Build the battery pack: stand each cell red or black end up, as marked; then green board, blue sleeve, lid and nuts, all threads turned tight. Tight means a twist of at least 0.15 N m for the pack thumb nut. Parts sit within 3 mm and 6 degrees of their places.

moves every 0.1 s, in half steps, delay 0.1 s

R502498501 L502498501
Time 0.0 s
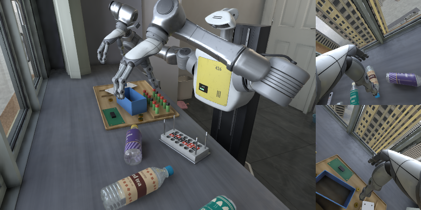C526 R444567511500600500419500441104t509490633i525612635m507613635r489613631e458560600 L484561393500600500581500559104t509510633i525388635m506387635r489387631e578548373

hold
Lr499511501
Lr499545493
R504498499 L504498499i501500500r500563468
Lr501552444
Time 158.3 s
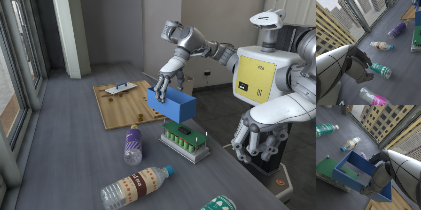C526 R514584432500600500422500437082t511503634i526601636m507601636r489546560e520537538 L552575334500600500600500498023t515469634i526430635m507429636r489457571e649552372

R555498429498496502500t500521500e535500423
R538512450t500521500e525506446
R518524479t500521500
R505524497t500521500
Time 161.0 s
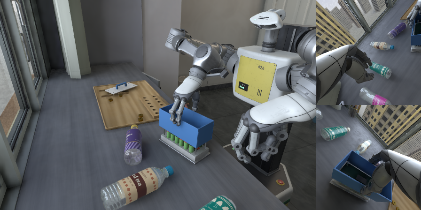C526 R526598416500600499424499435082t511503634i526601636m507601636r489546560e524545522 L552575334500600500600500498023t515469634i526430635m507429636r489457571e649552372

Rt499521499
R500498502t499521500
Rt499521500
R502500502t499521500
R502512502t499521500
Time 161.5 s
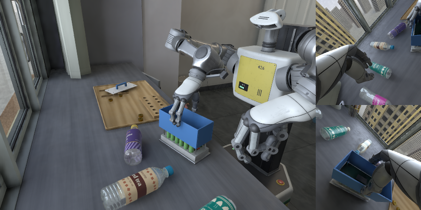C526 R526599416500600499424500435082t511503634i526601636m507601636r489546560e524545522 L552575334500600500600500498023t515469634i526430635m507429636r489457571e649552372

R501526504t499521500e499512494
R501536504t499521500
R502536502t499521499
R502530502t499521499
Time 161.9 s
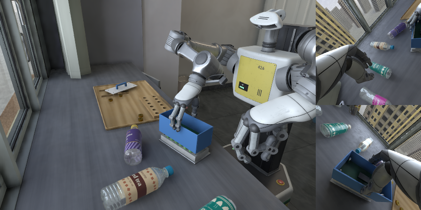C526 R526605416500600500424500435082t511503634i526601636m507601636r489546560e524547522 L552575334500600500600500498023t515469634i526430635m507429636r489457571e649552372

R502522502t499521499
R501518504t499521500
R501520504t499521500
R500520502t499521500
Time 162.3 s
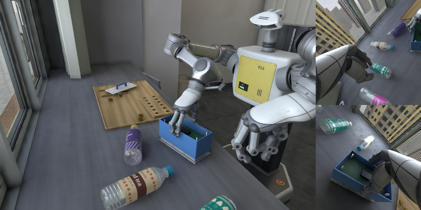C526 R526611416500600499424499435082t511503634i526601636m507601636r489546560e523551521 L552575334500600500600500498023t515469634i526430635m507429636r489457571e649552372

R500518502t499521500
R502510502t499521500
Rt499521500
Rt499521500
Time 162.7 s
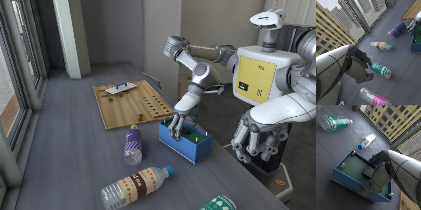C526 R526614416500600499424500435082t511503634i526601636m507601636r489546560e522554521 L552575334500600500600500498023t515469634i526430635m507429636r489457571e649552372

Rt499521500
Rt499516500i499492501m500493500
Rt500505500i500497500m500498500
Rt500499500i500501500m500501500
hold
Ri500501500m500501500
Rt500499500i500501500m500501500
Rt500498500i500503500m500503500
Rt499492500i500506500m500506500r500499503
Rt498490499m500508499r500498506
Rt499493499i500505500m500506500r500498508
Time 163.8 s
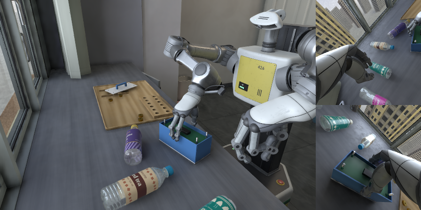C526 R526614416500600499424500435093t510497634i526607636m507606636r489546561e522554521 L552575334500600500600500498023t515469634i526430635m507429636r489457571e649552372

Rr500499506
Ri499502500r500499505
hold
hold
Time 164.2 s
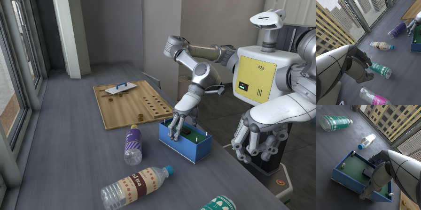C526 R526614416500600499424500435104t509490633i526612635m507612636r489543570e522554521 L552575334500600500600500498023t515469634i526430635m507429636r489457571e649552372

Ri500501500
hold
R500496502
R500494502
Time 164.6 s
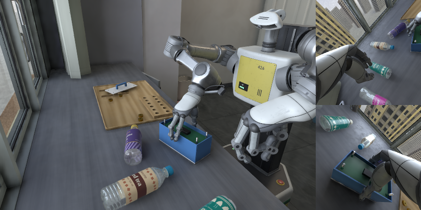C526 R526614416500600499424500435104t509490633i525612635m507612636r489543571e522554521 L552575334500600500600500498023t515469634i526430635m507429636r489457571e649552372

R502492502
R501480504
R501468504
R502454502e509472498
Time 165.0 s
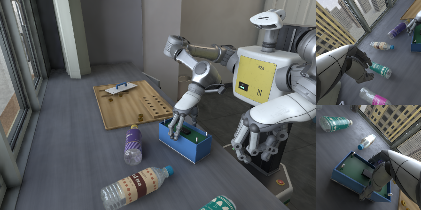C526 R526612416500600499424500435104t509490633i525612635m507612636r489543571e522553521 L552575334500600500600500498023t515469634i526430635m507429636r489457571e649552372

R502450502
R502464502
hold
hold
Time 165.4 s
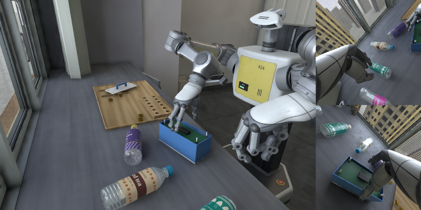C526 R526604416500600499424499435104t509490633i525612635m507612636r489543571e524547522 L552575334500600500600500498023t515469634i526430635m507429636r489457571e649552372

R500498502
R499494504t501504501i500497501m499499500
R496484511500502500500t501508501i500494501m499495500
R489474524500506500500t502510500i500491500m500492499
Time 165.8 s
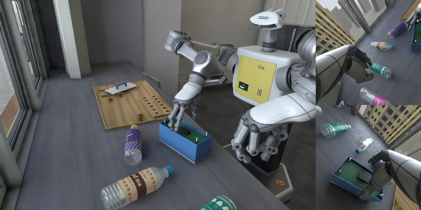C526 R526604416500600499424500435104t509491633i525612635m507612636r489543571e524547522 L552575334500600500600500498023t515469634i526430635m507429636r489457571e649552372

R474482550500514498500t502510500i500490500m500490500
R461496576500520498500t502510500i500491499m500490500
R449504592500524500500t502510500i500490500m500489500e475492566
R447504595500526500500t502511500i500490500m500489500
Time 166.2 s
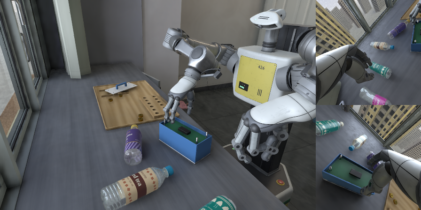C526 R521601426501600499418500442080t511504634i525599636m507601635r489543571e520545530 L552575334500600500600500498023t515469634i526430635m507429636r489457571e649552372

R448504596502526500500t502511500i500490500m500489500
R448506596502526500500t502510500i500490500m500489500
R447506595502526498500t501509500i500489500m500489500
R446504597502526498500t501509500i500489500m500489500e488498571
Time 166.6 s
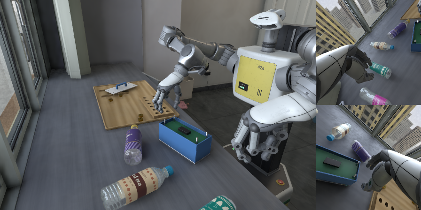C526 R509602446500600499409500459052t513518634i525586635m507587635r489543571e515544546 L552575334500600500600500498023t515469634i526430635m507429636r489457571e649552372

R448504596502526500500t501508500i500489500m500490500e492494570
R448506598500526500500t501508500i500495500m500495500
R446506597500526500500t500502500i500495500m500495500
R447506595502526500500t500502500m500496500
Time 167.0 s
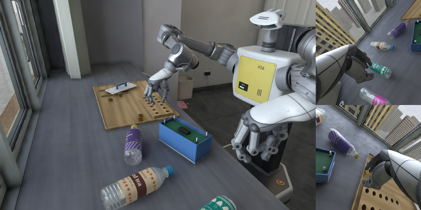C526 R498603466500600499403500477030t515528634i525573636m507574635r489543571e513544562 L552575334500600500600500498023t515469634i526430635m507429636r489457571e649552372

R448504596502526500500m500498500e502502564
R448504596502526498500t501508498i500495498m500496498r500501499e506500564
R448504596500526500500t500501500i501500500m500499500r500500501e506506560
R447506595500524500500t500503500i500499500m500498500r499500500e508508561
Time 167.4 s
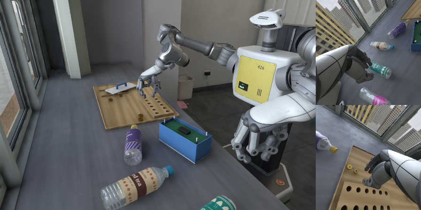C526 R486605486501600499400501496023t515531634i525569635m507570635r489543571e514545578 L552575334500600500600500498023t515469634i526430635m507429636r489457571e649552372

R447506595502524500500t500507498i499497499m500496499r500500498e509506557
R448506596502526500500t500499500i500501500m500501500r500500501e510508553
R449504594500526500500r500500501e512508551
R449504594500526500500t499495502e513508547
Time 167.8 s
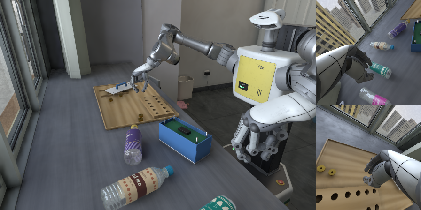C526 R475606506501600499401501514015t516536632i525567634m507567634r489543570e516546592 L552575334500600500600500498023t515469634i526430635m507429636r489457571e649552372

R447504595502526500500e514508544
R448506596502526500500e513508539
R449506594500526500500e513508537
R449504594500526500500e512508533
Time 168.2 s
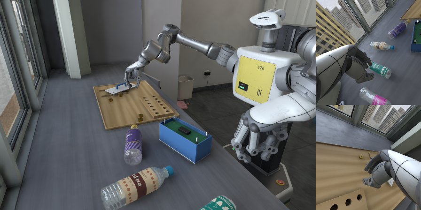C526 R462608529501600499407501535023t515531634i526570635m507570635r489543571e520547605 L552575334500600500600500498023t515469634i526430635m507429636r489457571e649552372

R448504596500526500500e511510529
R449504594502526502500e509510524
R449506594502526502500e507510518
R449506594502524500500e505510515
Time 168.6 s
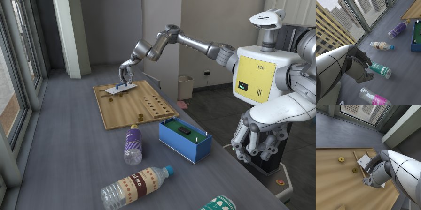C526 R452609546501600499414501551023t515531634i526570635m507570635r489543571e523549610 L552575334500600500600500498023t515469634i526430635m507429636r489457571e649552372

R452504586500522500500e504506511
R459504575500520502500
R473510554502516502500
R486518528
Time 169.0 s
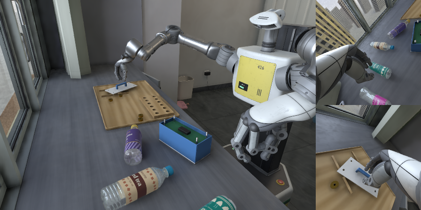C526 R442610565501600499424502564023t515531634i526570635m507570635r489543571e524550614 L552575334500600500600500498023t515469634i526430635m507429636r489457571e649552372

R496512509
R500502502500502500500
R502498500
hold
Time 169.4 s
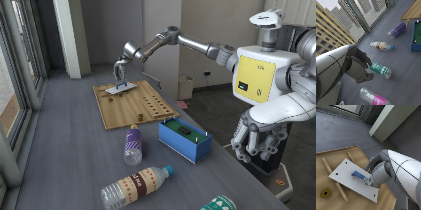C526 R440613568501600499426501567023t515531634i526570635m507570635r489543571e524551614 L552575334500600500600500498023t515469634i526430635m507429636r489457571e649552372

hold
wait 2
R504498499
hold
hold
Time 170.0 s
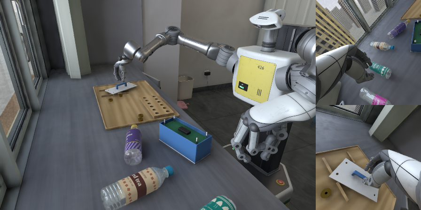C526 R440613568501600499426501568023t515531634i526570635m507570635r489543571e524551614 L552575334500600500600500498023t515469634i526430635m507429636r489457571e649552372

hold
R500516500
R500532500500498502500
R502536500
R502528502500500502500
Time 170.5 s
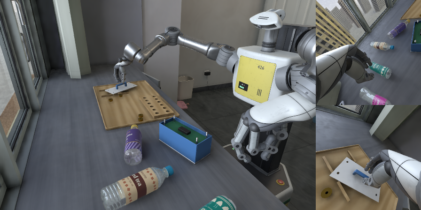C526 R440617568501600499426501567023t515531634i526570635m507570635r489543571e523553614 L552575334500600500600500498023t515469634i526430635m507429636r489457571e649552372

R502516502
hold
hold
hold
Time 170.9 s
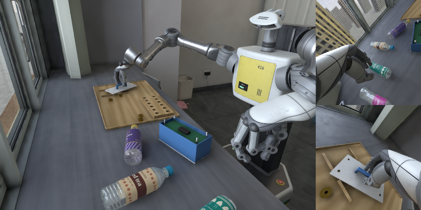C526 R440621568500600499426500567023t515531634i526570635m507570635r489543571e523554614 L552575334500600500600500498023t515469634i526430635m507429636r489457571e649552372

hold
Rt501503500i500499500m500499500
R502498500t501506500i500496500m500496500
Rt501506500
Rt501505500i500496500m500496500
Rt501505500i500496500m500496500
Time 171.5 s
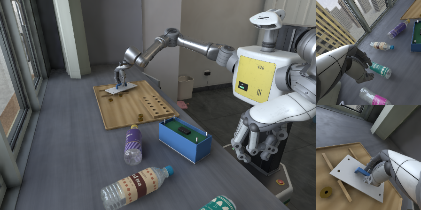C526 R440621568500600499426500567014t516537635i526566635m507567635r489543571e523554614 L552575334500600500600500498023t515469634i526430635m507429636r489457571e649552372

Rt501505500i500496500m500496500
Rt500503499i500499500m500499500
Rt501511496i499496498m500496498r500500498
Rt502518493i498492497m499493496r500500497
Rt502520492i498491496m499491495r500500497
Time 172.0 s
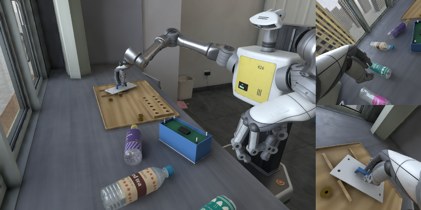C526 R440621568500600499426500567010t517539634i526565635m507565635r489543570e523554614 L552575334500600500600500498023t515469634i526430635m507429636r489457571e649552372

R502494500t502520493i498490497r500500497
R502478500t502519493m500491496r500500497
R505458497500498500500t502519493r500500497
R517446477500492500500t501519493r500501497
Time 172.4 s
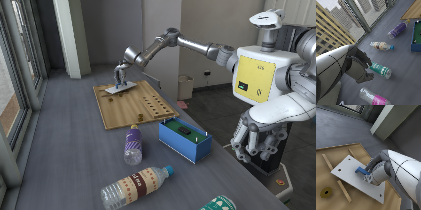C526 R440618568500600499426500567008t517540634i525565635m507564635r489543566e523554614 L552575334500600500600500498023t515469634i526430635m507429636r489457571e649552372

R530446451500486500500t501519493r500501497
R541458427500480500500t501519493r500501497e496480481
R550476414500478500500t501519493r500501497e491486476
R552484410500476500500t501519493e489488473
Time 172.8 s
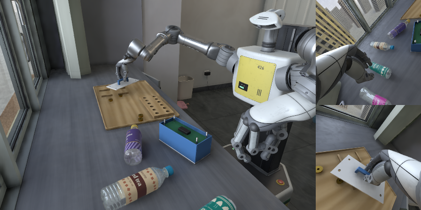C526 R446609556500600499419500558008t517540634i525565635m507564635r489545562e524550613 L552575334500600500600500498023t515469634i526430635m507429636r489457571e649552372

R555486409500474500500t501519493r500501499e487490471
R555486409500474500500t501519493r500502499e486492467
R552484410498474500500t501519493r500501499e485492462
R553484408498474498500t501519493
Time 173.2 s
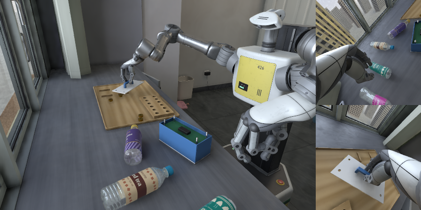C526 R457606536499600500409499542008t517540634i525565635m507564635r489547560e522547608 L552575334500600500600500498023t515469634i526430635m507429636r489457571e649552372

R552486410500476498500t501519493
R552486410500476500500t501519493
R555486409498474500500t501519493e484490448
R555484409498474500500t501519493e486488448
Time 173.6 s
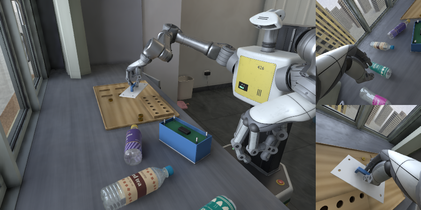C526 R468604517500600500403500525008t517540634i525565635m507564635r489547560e518546599 L552575334500600500600500498023t515469634i526430635m507429636r489457571e649552372

R554484411500474500500t501519493e485490442
R552486410500474500500t500519493e486494438
R552486412498474498500t500519493e488494436
R552486410498476498500t500519493e490494435
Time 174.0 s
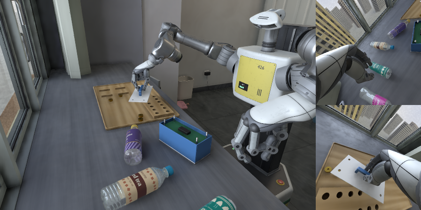C526 R480601497500600500400500505008t517540634i525565635m507564635r489547560e516543587 L552575334500600500600500498023t515469634i526430635m507429636r489457571e649552372

R552484410498476500500t500518493e493492431
R554484411500474500500t500518493
R552484412500474500500t500518493
R552486412498474500500t500518493
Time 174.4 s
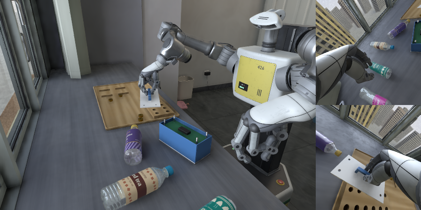C526 R491598477500600500401500487008t517540634i525565635m507564635r489546560e514541573 L552575334500600500600500498023t515469634i526430635m507429636r489457571e649552372

R552486410498474500500t500518493
R554484411498474500500t500518493e506494426
R554484411498476502500t500518493e511492425
R552484412498476502500t500518493m499492497e513496425
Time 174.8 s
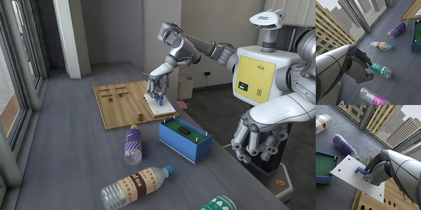C526 R502596458501600500405501468008t517540634i525565635m507564635r489547560e515541558 L552575334500600500600500498023t515469634i526430635m507429636r489457571e649552372

R552484412498474500500t500518493
R552484412498474500500t500518493
R552486412500474500500t500518493m500491496
R552486412500474500500t499518493e525502423
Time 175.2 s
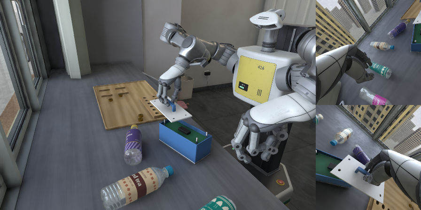C526 R513593438500600500413501451008t517540634i525565636m506564635r489546560e518540542 L552575334500600500600500498023t515469634i526430635m507429636r489457571e649552372

R552486414498476500500t499518493e529502426
R546494423496478501500t499518493e525510434
R537506438498482502500t499518493e521518445
R521520463498490500500t499518493e509524467
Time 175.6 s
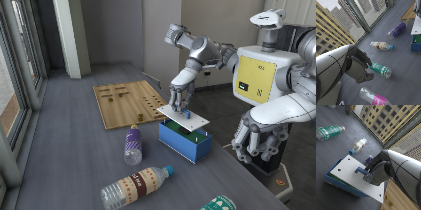C526 R524592420500600500423501437008t517540634i525565635m507564635r489546560e524540527 L552575334500600500600500498023t515469634i526430635m507429636r489457571e649552372

R508526489498496500500t499518493e499522485
R500518502t499518493
Rt499518493
Rt499518493
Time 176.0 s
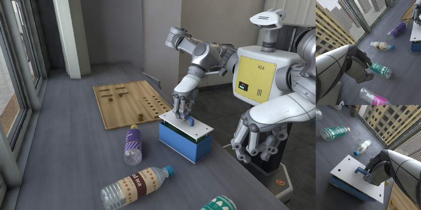C526 R525597417501600500425500434008t517540634i525565635m507564635r489546560e525543522 L552575334500600500600500498023t515469634i526430635m507429636r489457571e649552372

Rt499518493
Rt499518493
Rt499518493
R501496506t499518493
R501496506t498518493
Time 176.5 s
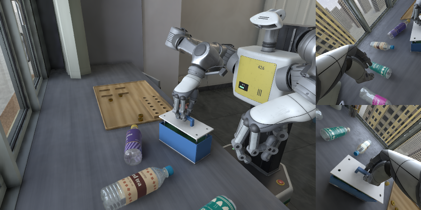C526 R525597416500600500425500434008t517540634i525565635m507564635r489546560e525544522 L552575334500600500600500498023t515469634i526430635m507429636r489457571e649552372

R499496506t498518493
Rt498518493
Rt498518493
Rt498518494
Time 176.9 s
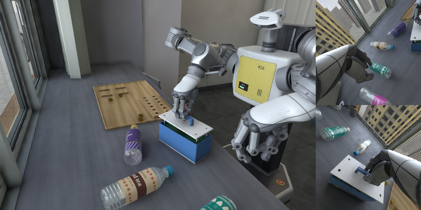C526 R525597417500600500425500434008t517540634i525565635m507564635r489546560e524544523 L552575334500600500600500498023t515469634i526430635m507429636r489457571e649552372

R502502502498498502500t498518494
R503508505493496503500t498518493
R505510507491496502500t498518493i499490496
Rt498518493
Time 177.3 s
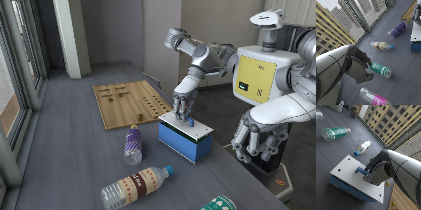C526 R525598417499600497426497433008t517540634i525564635m507564635r489546560e524545524 L552575334500600500600500498023t515469634i526430635m507429636r489457571e649552372

Rt498518493
Rt498518493
Rt498518493
Rt498518493
